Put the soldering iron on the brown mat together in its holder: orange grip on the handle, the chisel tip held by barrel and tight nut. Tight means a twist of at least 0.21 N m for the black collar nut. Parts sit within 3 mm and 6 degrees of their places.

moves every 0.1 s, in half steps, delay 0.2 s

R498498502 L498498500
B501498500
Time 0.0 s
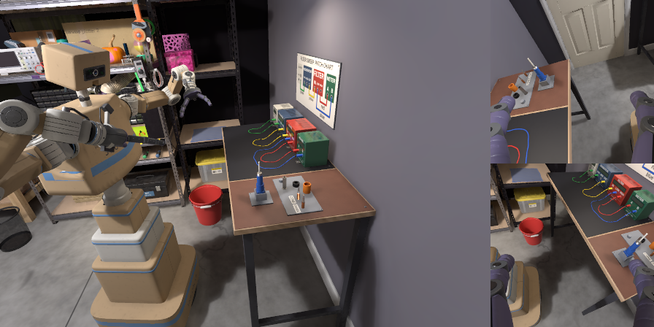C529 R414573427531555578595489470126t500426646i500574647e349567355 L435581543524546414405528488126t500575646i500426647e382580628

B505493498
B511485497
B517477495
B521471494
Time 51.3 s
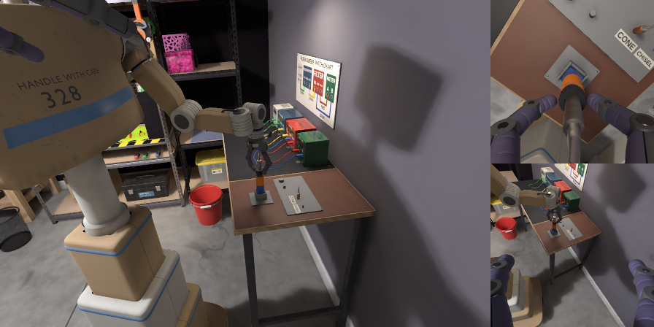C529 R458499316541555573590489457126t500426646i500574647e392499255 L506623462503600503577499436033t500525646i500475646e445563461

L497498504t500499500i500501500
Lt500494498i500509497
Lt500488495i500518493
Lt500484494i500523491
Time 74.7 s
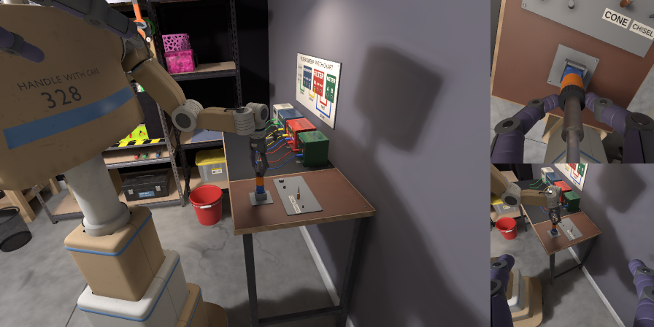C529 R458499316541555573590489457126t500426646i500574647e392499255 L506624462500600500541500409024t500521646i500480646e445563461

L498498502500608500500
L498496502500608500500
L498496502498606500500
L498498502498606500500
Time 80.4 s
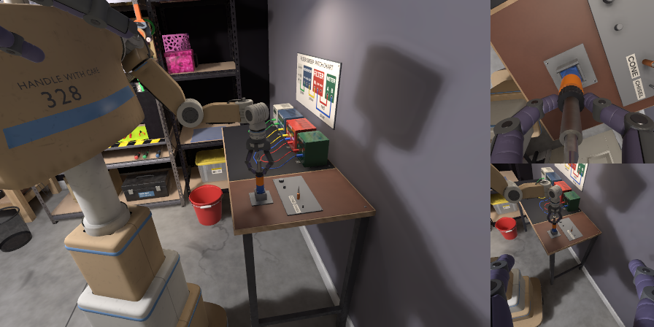C529 R458499316541555573590489457126t500426646i500574647e392499255 L506625462501600500595499468023t500519646i500479646e446562468

hold
hold
Lt500481492i500528488
Lt500493498i500510497
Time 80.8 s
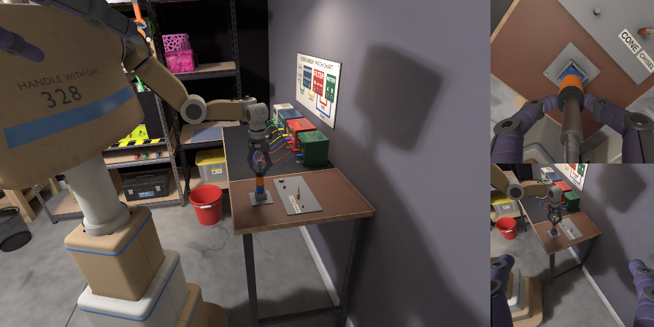C529 R458499316541555573590489457126t500426646i500574647e392499255 L506625462501600501579500439024t500519646i500479646e449560470

Lt500501500i500499500
Lt500503500i500497500
Lt500504500i500495500
Lt500509500i500492500
Li500494500
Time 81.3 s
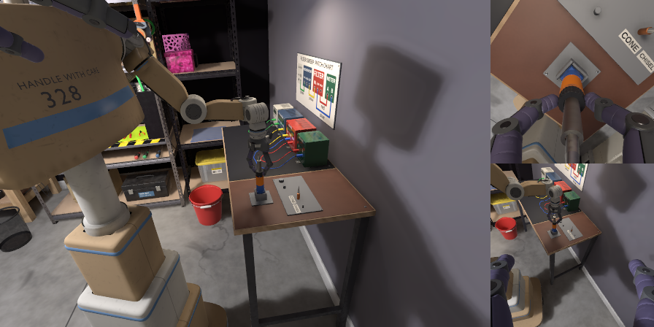C529 R458499316541555573590489457126t500426646i500574647e392499255 L506625463501600501579500439028t500522646i500477646e449560470

Lt500505500i500497500
L496498499t500501500
L489496492
L483494482e487514473
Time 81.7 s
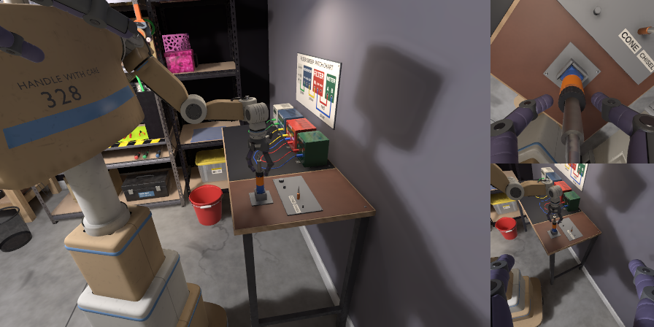C529 R458499316541555573590489457126t500426646i500574647e392499255 L506625463501600500579500438043t500530646i500470646e449560470

L483496482499496496500e475520473
L483498484500492488500e462526484
L482500486500488480500e443534499
L478502485502486472500e425538516
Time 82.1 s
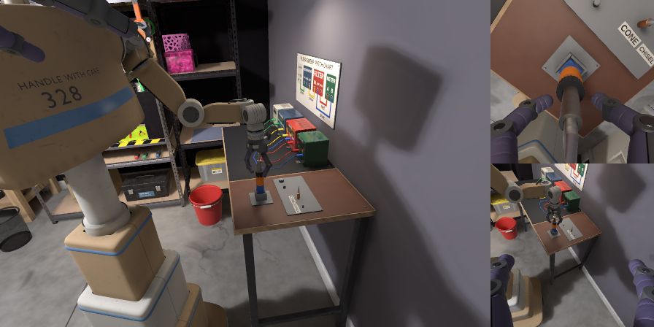C529 R458499316541555573590489457126t500426646i500574647e392499255 L504624459502600500579499439043t500530646i500470646e446563466

L468496485500490467500e413538536
L454488485501498465500e408530553
L438474486500510469500e403522548
L425462487499518473500
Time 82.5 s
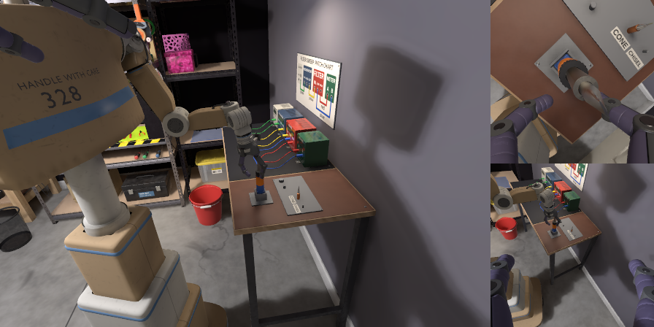C529 R458499316541555573590489457126t500426646i500574647e392499255 L500625456521598502583484446043t500530646i500470646e430571468

L433460491498514479500
L450468494499508485500
L476484499
L493494505
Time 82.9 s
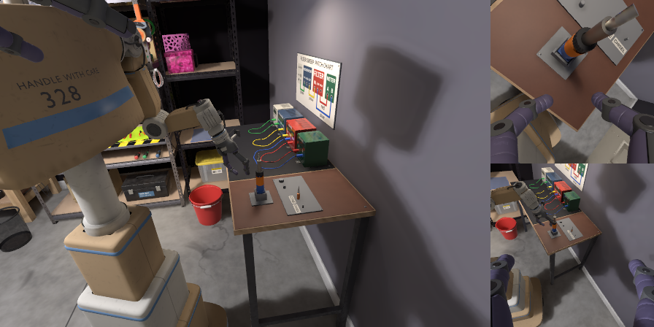C529 R458499316541555573590489458126t500426646i500574647e392499255 L488619453539592500574469440043t500530646i500470646e410574476

L499500504
hold
hold
hold
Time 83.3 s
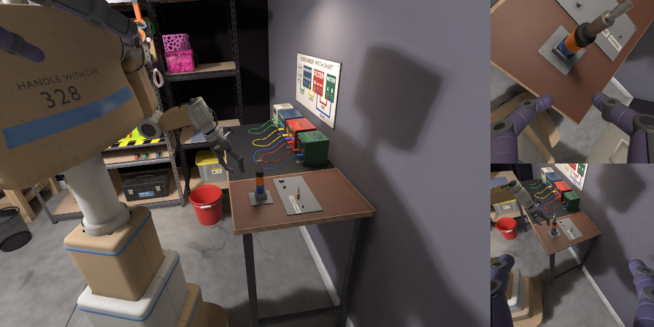C529 R458499316541555573590489457126t500426646i500574647e392499256 L484615452543590499571466439043t500530646i500470646e406574477

hold
hold
L500500502
hold
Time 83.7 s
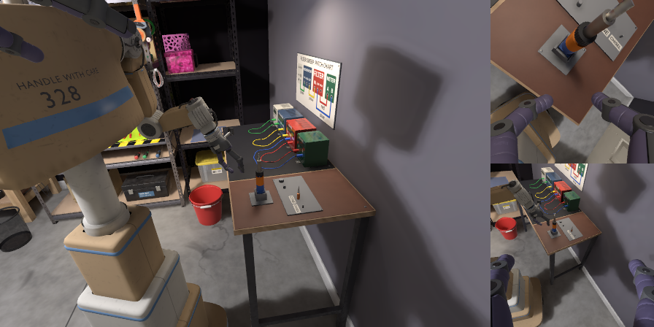C529 R458499316541555573590489457126t500426646i500574647e392499255 L484616452543590499571466439043t500530646i500470646e406574477

hold
hold
hold
hold
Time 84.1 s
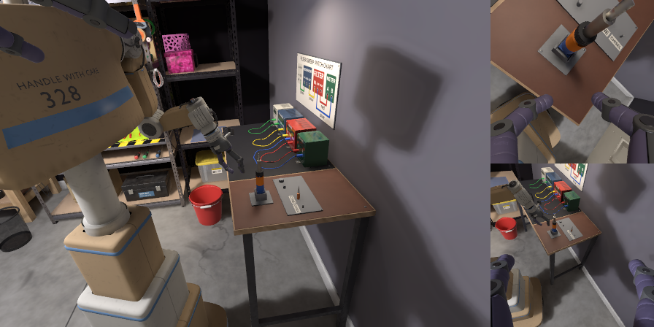C529 R458499316541555573590489457126t500426646i500574647e392499256 L484616452543590499571466439043t500530646i500470646e406574478

hold
hold
hold
hold
